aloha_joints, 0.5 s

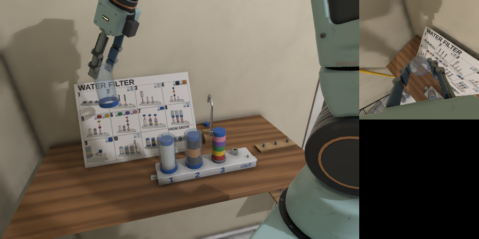R joints -10 11 -10 98 22 42 -37, 611 80 1216, 49 23 -84, 43 -90 1, 55. Torso joints 414. Base. Camera 0 336 1367, 67 -58 -47, -68 -74 -5
[-0.182, 0.197, -0.168, 1.714, 0.377, 0.738, -0.640, 0.40, 0.414, 0.000, 0.000, 0.000]

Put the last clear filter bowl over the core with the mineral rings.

[0.037, 0.040, -0.211, 1.928, 0.578, 0.915, -1.245, 0.33, 0.414, 0.000, 0.000, 0.000]
